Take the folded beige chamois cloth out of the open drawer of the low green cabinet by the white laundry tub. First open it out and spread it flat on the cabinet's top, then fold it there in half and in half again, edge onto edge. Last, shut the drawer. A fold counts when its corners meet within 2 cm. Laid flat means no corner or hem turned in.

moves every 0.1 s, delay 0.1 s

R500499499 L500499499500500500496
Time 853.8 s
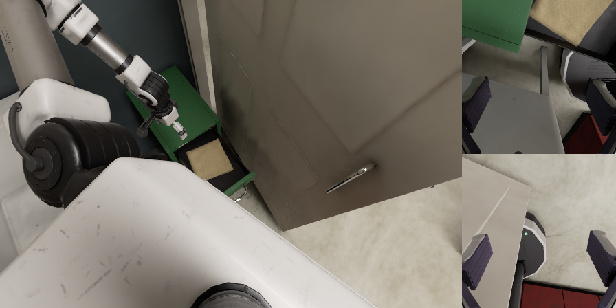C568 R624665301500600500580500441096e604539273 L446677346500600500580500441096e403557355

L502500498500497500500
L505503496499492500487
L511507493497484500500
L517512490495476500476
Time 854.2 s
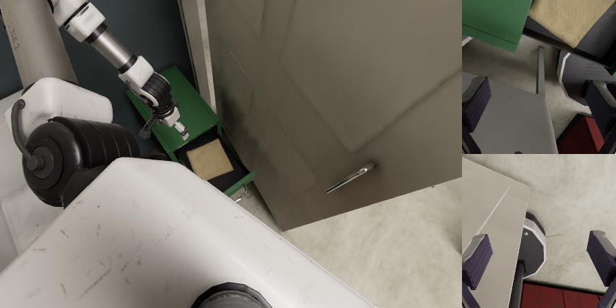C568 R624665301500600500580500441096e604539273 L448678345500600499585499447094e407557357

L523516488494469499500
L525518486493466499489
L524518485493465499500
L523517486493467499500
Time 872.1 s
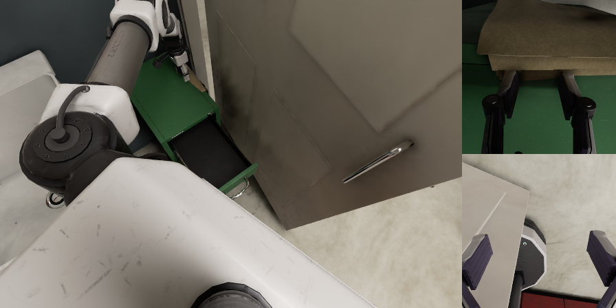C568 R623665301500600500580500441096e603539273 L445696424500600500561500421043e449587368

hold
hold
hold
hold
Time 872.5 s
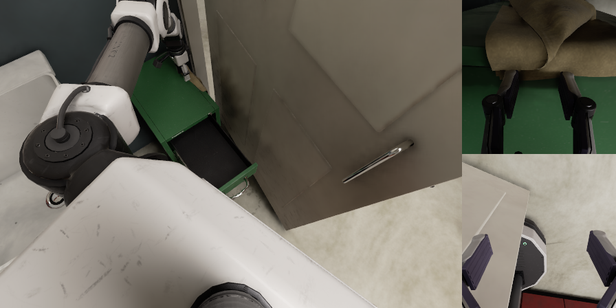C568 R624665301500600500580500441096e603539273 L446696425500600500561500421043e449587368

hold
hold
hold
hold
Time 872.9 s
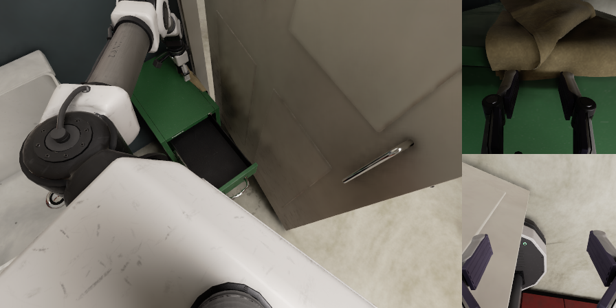C568 R624665301500600500580500441096e603539273 L446696425500600501561500421043e449587368

hold
hold
hold
hold
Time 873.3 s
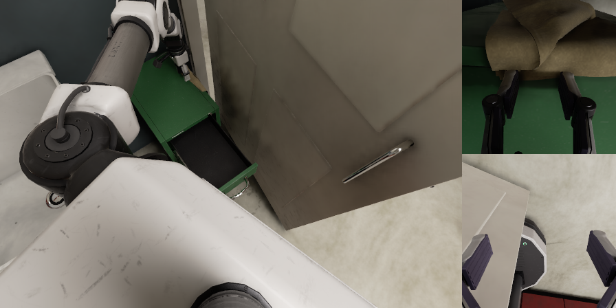C568 R624665301500600500580500441096e603539273 L446696425500600501561500421043e449587368

hold
hold
hold
L499500498501500501500
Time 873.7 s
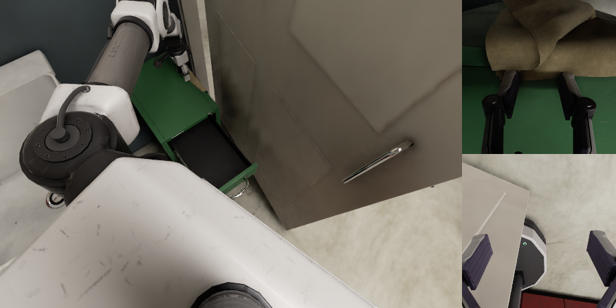C568 R624665301500600500580500441096e603539273 L446696425500600501561500421043e449587368

L499500498503500502500
L500500498503500502500
L500499498503500502500
L499500498503500503500
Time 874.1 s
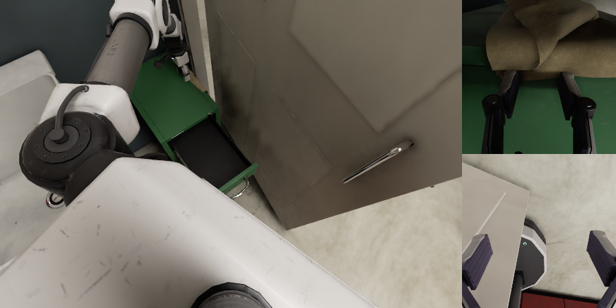C568 R624665301500600500580500441096e603539273 L446696425498600504561504421043e450585368

L499500498
hold
hold
hold
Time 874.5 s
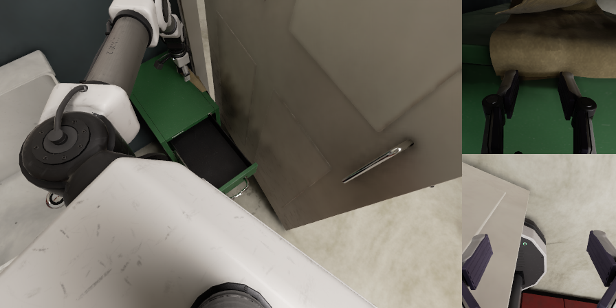C568 R623665301500600500580500441096e603539273 L446696424496600506561507421043e450583368

hold
hold
hold
hold
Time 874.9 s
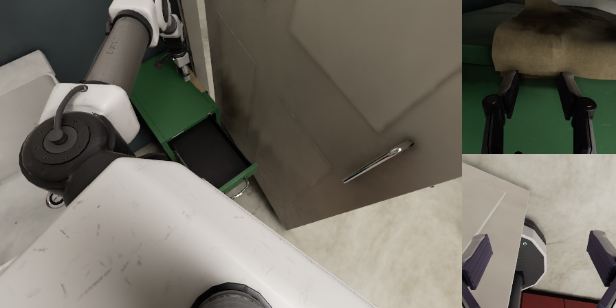C568 R623665301500600500580500441096e603539273 L446696424497600506561507421043e450583368

hold
hold
hold
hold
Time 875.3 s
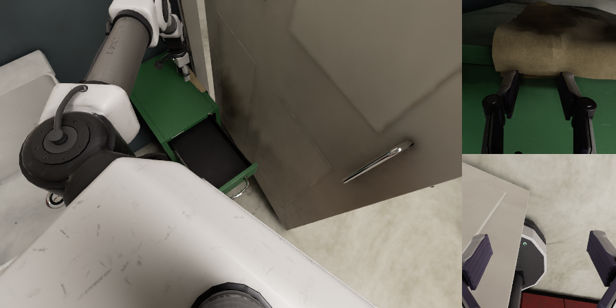C568 R623665301500600500580500441096e603539273 L446696424497600506561507421043e450583368

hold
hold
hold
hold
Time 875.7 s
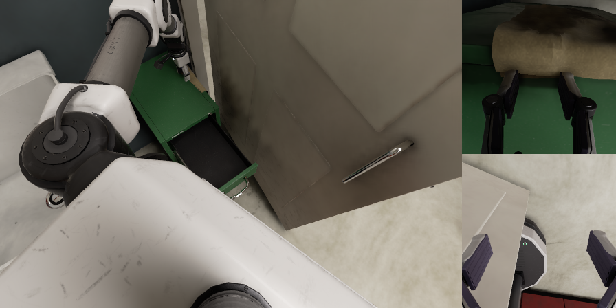C568 R623665301500600500580500441096e603539273 L446696424497600506561507421043e450583368

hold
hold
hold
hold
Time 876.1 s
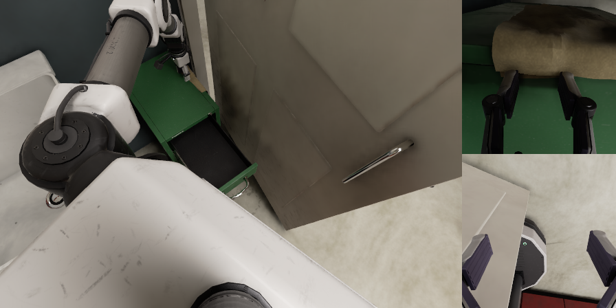C568 R623665301500600500580500441096e603539273 L446696424497600506561507421043e450583368

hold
L499500499500500500500
L499501499499500499500
L499501499498500499500
L498501498497500498500
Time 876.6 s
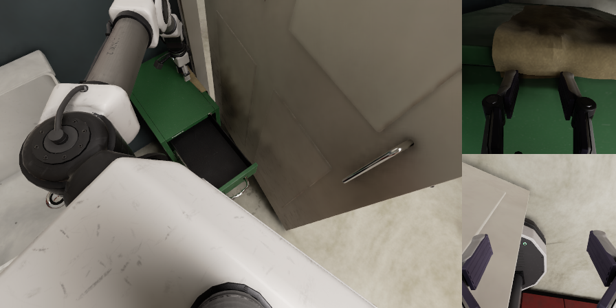C568 R623665301500600500580500441096e603539273 L446696425498600504561505421043e450584368

L498502498497500498500
L496501497
L492501495
L486501493
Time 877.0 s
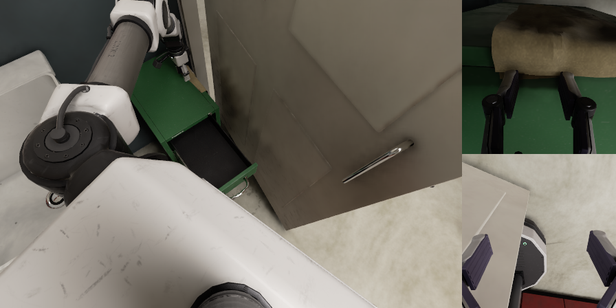C568 R623665301500600500580500441096e603539273 L445697424500600501561501420043e449587368

L480501490500501501500
L474501487
L470501485500502501500
L467501484
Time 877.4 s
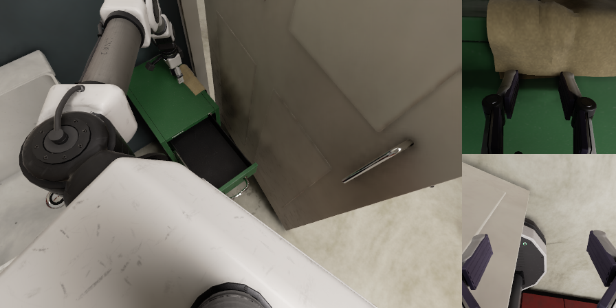C568 R623665301500600500580500441096e603539273 L438697421500600501560501420043e445584368

L467501483
L467501483499501501500
L467501483499502501500
L467501483
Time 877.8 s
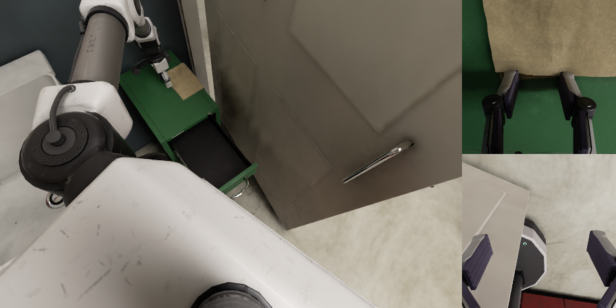C568 R624665301500600500580500441096e603539273 L425697416500600501558501419043e436580367

L468501481
L469501479500499501500
L470501478500498501500
L472501477500497501500
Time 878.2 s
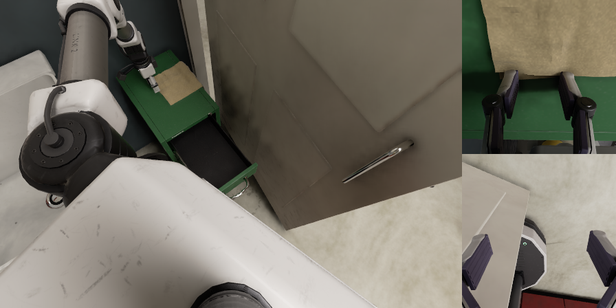C568 R624665301500600500580500441096e603539273 L413697409500600501558501419043e426577366

L474501474500496501500
L480501472500494500500
L485501470500492500500
L492501468500490501500
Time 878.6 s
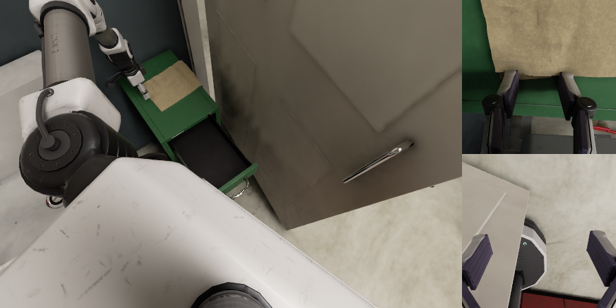C568 R624665301500600500580500441096e604539273 L405697400501600501563501423043e415574362

L498501466499489501500
L506501466499488501500
L511500466499487500500
L517500467499487500500
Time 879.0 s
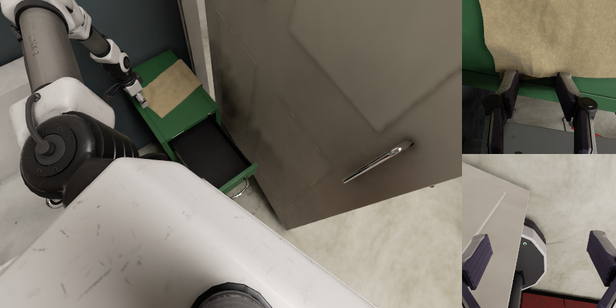C568 R624665301500600500580500441096e604540273 L405697388499600502574502433043e406570358

L520500467499487500500
L523500467499487500500
L523499468499487499500
L523499468499487499500
